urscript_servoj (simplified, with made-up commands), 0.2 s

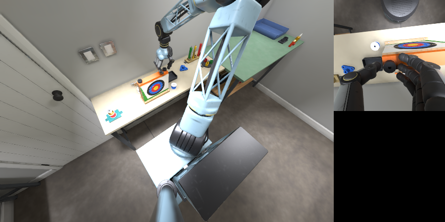R joints 64 31 49 110 -29 53 -80, 604 -255 262, 0 0 -100, 18 98 0, 44, tips 0 -35 176, 30 32 178, 0 33 178, -30 32 178. Torso joints 680. Base. Camera -6 164 865, 40 -29 -87, -59 -81 0
servoj([1.1106, 0.5332, 0.8627, 1.9159, -0.5012, 0.9237, -1.3902])
rq_move(181)
set_thumb([0.000, -0.035, 0.176])
set_index([0.030, 0.032, 0.178])
set_middle([0.000, 0.033, 0.178])
set_ring([-0.030, 0.032, 0.178])
set_torso([0.680])
set_base([0.000, 0.000, 0.0000])

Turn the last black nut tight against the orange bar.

servoj([1.1843, 0.5861, 0.9760, 1.9145, -0.5891, 0.9617, -1.7614])
rq_move(180)
set_ring([-0.030, 0.033, 0.178])
set_base([0.000, 0.000, -0.0002])
